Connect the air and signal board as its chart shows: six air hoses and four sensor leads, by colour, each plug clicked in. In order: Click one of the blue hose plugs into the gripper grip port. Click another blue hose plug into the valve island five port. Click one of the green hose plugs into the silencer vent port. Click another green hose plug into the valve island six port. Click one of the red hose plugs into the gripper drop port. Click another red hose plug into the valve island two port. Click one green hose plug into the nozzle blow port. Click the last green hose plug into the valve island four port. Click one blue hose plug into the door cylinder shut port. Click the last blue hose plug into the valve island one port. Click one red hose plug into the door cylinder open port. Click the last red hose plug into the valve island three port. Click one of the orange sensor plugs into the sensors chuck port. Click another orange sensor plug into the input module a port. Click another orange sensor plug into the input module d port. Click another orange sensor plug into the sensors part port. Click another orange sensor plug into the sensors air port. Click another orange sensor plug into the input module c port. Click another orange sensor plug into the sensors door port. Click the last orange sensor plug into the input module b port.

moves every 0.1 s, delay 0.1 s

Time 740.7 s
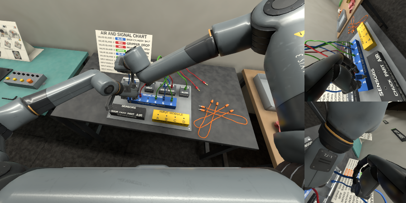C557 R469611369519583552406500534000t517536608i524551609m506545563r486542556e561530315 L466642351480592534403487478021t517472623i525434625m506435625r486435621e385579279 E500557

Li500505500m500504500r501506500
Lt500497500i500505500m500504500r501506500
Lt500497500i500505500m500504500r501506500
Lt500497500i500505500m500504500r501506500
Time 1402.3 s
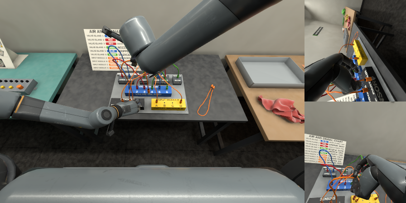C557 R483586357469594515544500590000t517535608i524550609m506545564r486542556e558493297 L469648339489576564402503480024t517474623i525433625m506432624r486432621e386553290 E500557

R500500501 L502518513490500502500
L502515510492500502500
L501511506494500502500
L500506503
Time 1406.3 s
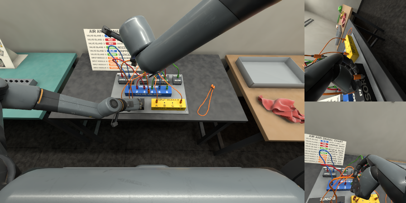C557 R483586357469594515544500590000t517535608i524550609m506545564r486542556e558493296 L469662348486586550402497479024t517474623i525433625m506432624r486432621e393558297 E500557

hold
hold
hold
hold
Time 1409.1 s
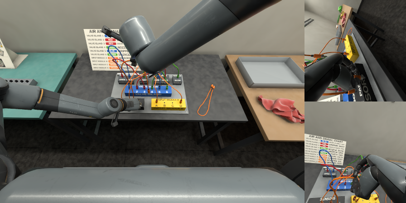C557 R483586357469594515544500590000t517535608i524550609m506545564r486542556e558493296 L469662348486586550402497479005t516465623i524443625m506442624r487448621e393558297 E500557

Lt505471486
Lt506469485i498522489m500511494
Lt506468484i498523489
hold
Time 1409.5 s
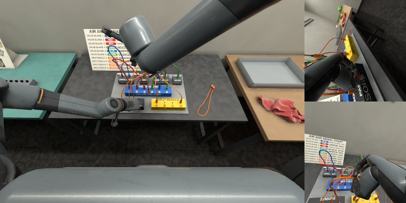C557 R483586357469594515544500590000t517535608i524550609m506545564r486542556e558493296 L469662348486586550402497479005t516464622i524443625m506443624r487448621e393558297 E500557

Lt505474489i499518492m500509496
Lt502489497i499507498m500504499
Lt500501500i500499500m500499500
Lt500501500i500499500r500498500
Lt500501499i500498499m500498499r500497500
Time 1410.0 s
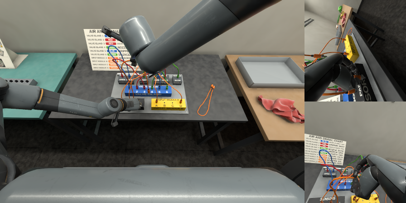C557 R483586357469594515544500590000t517535608i524550609m506545564r486542556e558493296 L469662348487586550402497479007t516466623i524442625m506442625r487448621e393558297 E500557

Lt500501500i500498500m500498500r500496500
Lt500504500i501494500m500495500r499494500
Lt500507501i501492500m500493500r499492500
Lt501506501i501494500m500495500r499491500
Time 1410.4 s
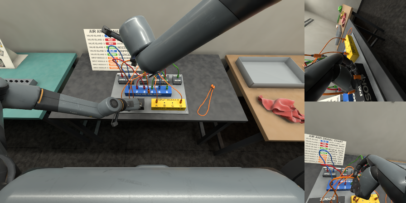C557 R483586357469594515544500590000t517535608i524550609m506545564r486542556e558493296 L469662348486586550402497479012t516468623i525439625m506439625r487444621e393558297 E500557

Lt501502501i500497500r499492500
hold
Lt500499500r500498500
hold
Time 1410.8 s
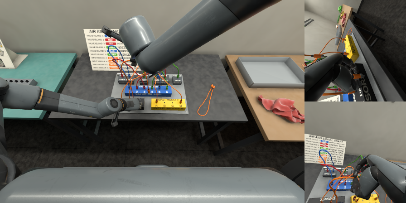C557 R483586357469594515544500590000t517535608i524550609m506545564r486542556e558493296 L469662348486586550402497479022t517473624i525434625m506434624r486434621e393558297 E500557

hold
L500499499
Li500501500
hold
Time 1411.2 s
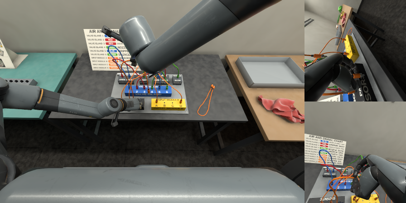C557 R483586357469594515544500590000t517535608i524550609m506545564r486542556e558493296 L469662348486586550402497479022t517472624i525434625m506434624r486434621e393558297 E500557

hold
hold
hold
L501499499i500499500
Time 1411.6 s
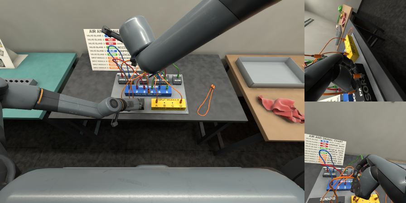C557 R483586357469594515544500590000t517535608i524550609m506545564r486542556e558493296 L469662348486586550402497479021t517472624i525435625m506434624r486434621e393558297 E500557

hold
hold
hold
Lt500495500i499506500m500505500r500505500
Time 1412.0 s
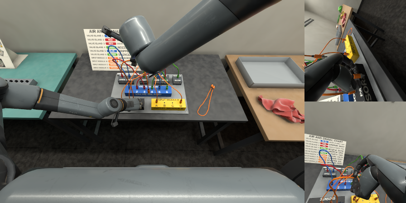C557 R483586357469594515544500590000t517535608i524550609m506545564r486542556e558493296 L469661347486586550402497479021t517472624i525434625m506434624r486434621e393558297 E500557

hold
Lt500495500i499506500m500505500r500505500
Lt500495500i499506500m500505500r500505500
Lt500495500i499506500m500505500r500505500
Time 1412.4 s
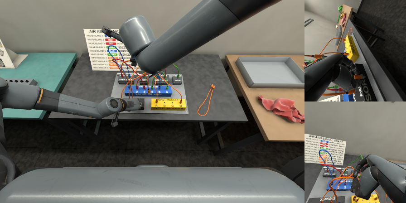C557 R483586357469594515544500590000t517535608i524550609m506545564r486542556e558493296 L469661347486586550402497479012t517468624i525439625m506439625r486438621e393558297 E500557

Lt500499500i499507500m500505500r500505500
Lt501488496i499507497m500503498r501506500
Lt503473488i499514493m500506496
Lt506461479i498519489m500509494
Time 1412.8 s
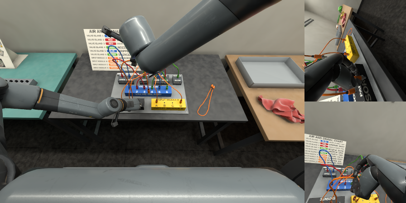C557 R483586357469594515544500590000t517535608i524550609m506545564r486542556e558493296 L469661347487586550402497479008t517467624i524444626m506442625r487444621e393558297 E500557

Lt506464481m500511495
Lt506466483i498522490m500513494r500501500
Lt506468484m500515494
Lm500515493
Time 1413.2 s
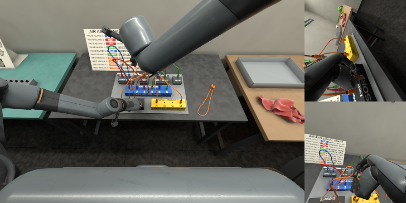C557 R483586357469594515544500590000t517535608i524550609m506545564r486542556e558493296 L469661347486586550402497479004t516462622i524442625m506439625r487447621e393558297 E500557

hold
hold
hold
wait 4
R500493497 L500492500
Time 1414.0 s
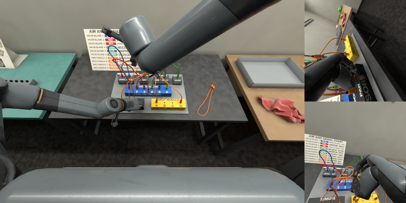C557 R483586357469594515544500590000t517535608i524550609m506545564r486542556e558493296 L469661347487586550402497479004t516462622i524443625m506439625r487448621e393558297 E500557

R500487493 L500484500501500499500
R500485492 L501483499503500497500e492493493
R501487494 L502485499506501495500e489502488
R501491497 L503488501508501492500t508468484m500515492
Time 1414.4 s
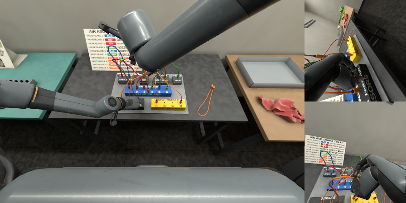C557 R483581355469594515544500590000t517535608i524550609m506545564r486542556e560491294 L469656347488585551402499479004t515462622i524443625m506439625r487448621e391555296 E500557

R502494499 L503491504510501491500
R504498501 L503495507510501492500
R505501502 L505499508509500493500
R507507503 L507504508506500495500t506471486i498520491
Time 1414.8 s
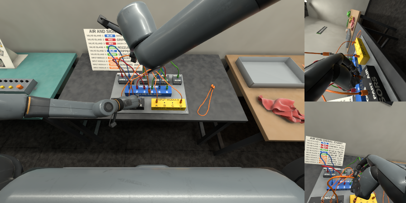C557 R484579354469594515544500590000t517535608i524550609m506545564r486542556e562490292 L471651349499578563403513482004t517462622i524443625m506440625r487448621e385563288 E500557

R507512503 L507508508503500497500t505477491i499517493m500511495
R505514503 L506511506t505478491i499516493
R503513502e497503504 L503512503
R501510501 L501510501
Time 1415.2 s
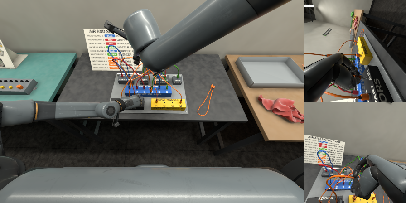C557 R486583355469594515544500590000t517535608i524550609m506545564r486542556e562492294 L474654353503574567403519483005t517463623i524443625m506441624r487448621e386570287 E500557

R500506500 L500507500
R500503499 L500504499
Lt505473488i499518492m500511495
Lt505470486i498520491m500512494
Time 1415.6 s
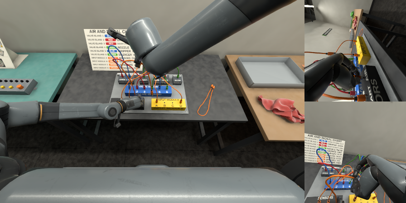C557 R487586356469594515544500590000t517535608i524550609m506545564r486542556e562493296 L474657353503574568403520483004t517463623i524443625m506441624r487448621e388572287 E500557

Lt506467483i498522489m500513493
hold
hold
R500500501 Li498521490
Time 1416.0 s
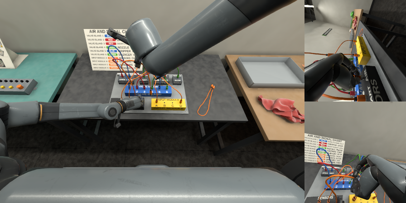C557 R487586355469594515544500590000t517535608i524550609m506545564r486542556e562493296 L474657353503574568403520483004t517463623i524444625m506441624r487448621e388572287 E500557

R500501502
R500501502
hold
hold
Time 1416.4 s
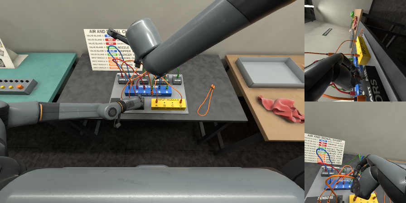C557 R487586356469594515544500590000t517535608i524550609m506545564r486542556e561493296 L474657353503574568403520483004t517463623i524443625m506441624r487448621e388572287 E500557

hold
hold
hold
hold
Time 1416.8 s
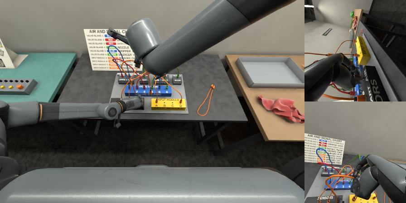C557 R487586356469594515544500590000t517535608i524550609m506545564r486542556e561493296 L474657353503574568403520483004t517462623i524443625m506441624r487448621e388572287 E500557

hold
hold
hold
hold
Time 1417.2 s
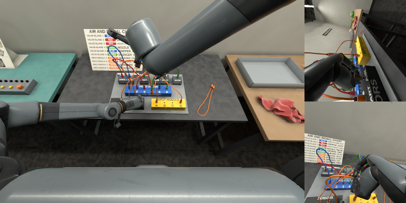C557 R487586356469594515544500590000t517535608i524550609m506545564r486542556e561493296 L474657353503574568403520483004t517463623i524443625m506441624r487448621e388572287 E500557

hold
hold
hold
hold
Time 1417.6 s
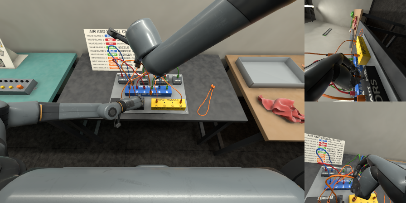C557 R487586356469594515544500590000t517535608i524550609m506545564r486542556e561493296 L474657353503574568403520483004t517463623i524443625m506441624r487448621e388572287 E500557

hold
hold
hold
hold
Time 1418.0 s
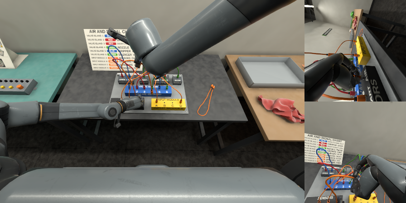C557 R487586356469594515544500590000t517535608i524550609m506545564r486542556e561493296 L474657353503574568403520483004t517463623i524443625m506441624r487448621e388572287 E500557

hold
hold
hold
hold
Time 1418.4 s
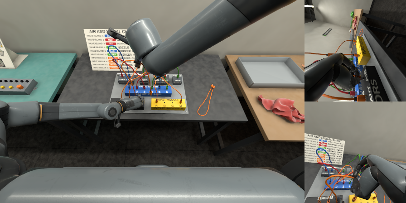C557 R487586356469594515544500590000t517535608i524550609m506545564r486542556e561493296 L474657353503574568403520483004t517463623i524443625m506441624r487448621e388572287 E500557

L501502504501501499500
L501501506502501498500
L501501506502501498500
L502502505
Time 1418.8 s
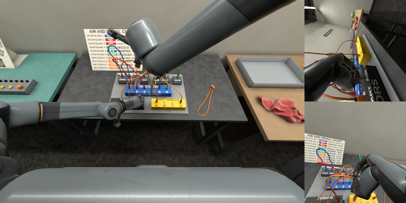C557 R487586356469594515544500590000t517535608i524550609m506545564r486542556e561493296 L475657354505572569404521484004t517463623i524443625m506441624r487448621e388573287 E500557

L502501503500500500500t506474488i499518491m500512494
L502501503t506475489i499518492
L502501504t506471487i498520491m500514494
L502501505t507468484i498521490m500515493
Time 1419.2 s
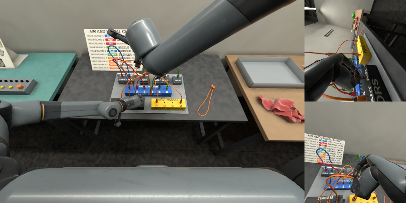C557 R487586356469594515544500590000t517535608i524550609m506545564r486542556e562493296 L475657356505572569404522485004t517463623i524444624m506440624r487448621e389573288 E500557

L502502505
L502502505m500515492
L501502503
L500503501
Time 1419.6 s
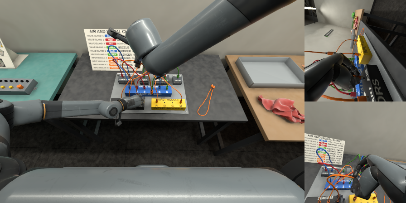C557 R487586356469594515544500590000t517535608i524550609m506545564r486542556e562493296 L476657356505572569404522485004t516463623i524444624m506440625r487448621e389573288 E500557

L500504500
L500505501
hold
hold
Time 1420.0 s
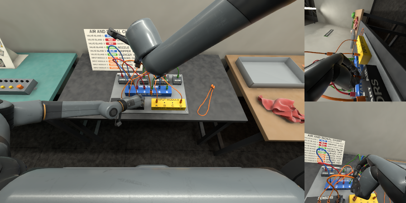C557 R487586356469594515544500590000t517535608i524550609m506545564r486542556e562493296 L476658356505572569404522485004t516463623i524444624m506440625r487448621e389574288 E500557

Lm500516491
L501503502
hold
hold
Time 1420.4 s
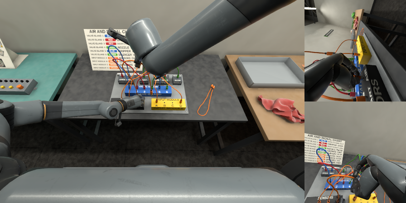C557 R487586356469594515544500590000t517535608i524550609m506545564r486542556e562493296 L476658356505572569404522485004t516463623i524444624m506440625r487448621e389574288 E500557

hold
Lt502493499i499508496m500507498r499493500
Lt506479492i499510495m500515492
Lr499493500
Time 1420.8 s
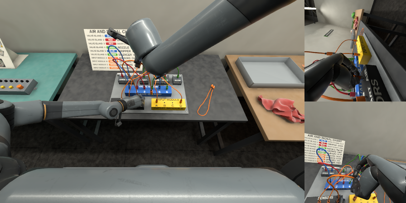C557 R487586356469594515544500590000t517535608i524550609m506545564r486542556e562493296 L476658356505572569404522485005t516463623i524444624m506440625r487447621e389574288 E500557

Lm500513493r499492500
Lt506479492m500513493r499491500
Lt505480493r499491500
Lr499490500
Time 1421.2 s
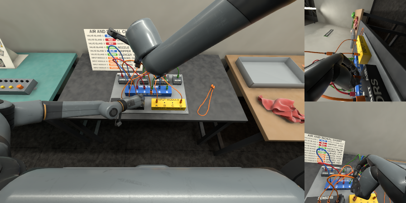C557 R487586356469594515544500590000t517535608i524550609m506545564r486542556e562493296 L476658356505572569404522484005t516464623i524444624m506441625r486436621e389574288 E500557

Lr499489500
hold
hold
L500503502498500500500
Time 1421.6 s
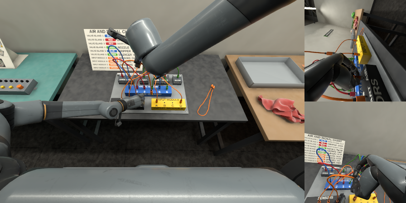C557 R487586356469594515544500590000t517535608i524550609m506545564r486542556e562493296 L476658356505572569404522484005t516465623i524444623m506441625r485424621e389574288 E500557

L500503502496500500500
L501504503493500502500
L502505504493500503500
L503506501499499504500e506497509
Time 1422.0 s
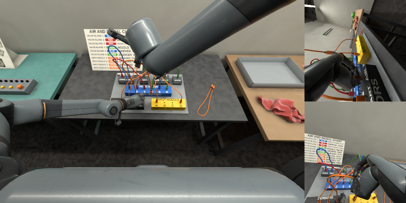C557 R487586356469594515544500590000t517535608i524550609m506545564r486542556e562493296 L475658357504576565404520483005t516465623i524444623m506441624r485423621e390573289 E500557

L503507498505498505500
L501508497508499501500
L498508497508501495500
L495508499504503491500
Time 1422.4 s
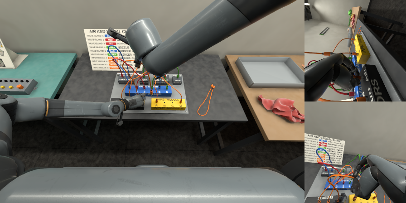C557 R487586356469594515544500590000t517535608i524550609m506545564r486542556e561493296 L476659356500572569403517482005t515465623i524445623m506441624r485423621e391573291 E500557

L494508501498505491500
L495508504492504495500
L497508505488501500500
L500508505490498505500
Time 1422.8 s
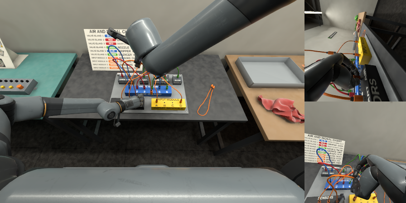C557 R487586356469594515544500590000t517535608i524550609m506545564r486542556e562493296 L475659357512572569405529487005t515464623i524444623m506440625r485423621e391571292 E500557

L503509504494497509500
L504510500500497509500
L503508498505498507500
L500509498505500501500
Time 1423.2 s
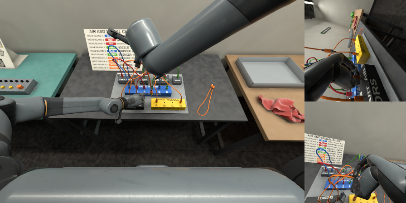C557 R487586356469594515544500590000t517535608i524550609m506545564r486542556e561493296 L476660357503577563403518482005t515464623i524444623m506441624r485423621e390573290 E500557

L497509499502502495500
L496509500
L497508500499500498500e502497504
L498504500
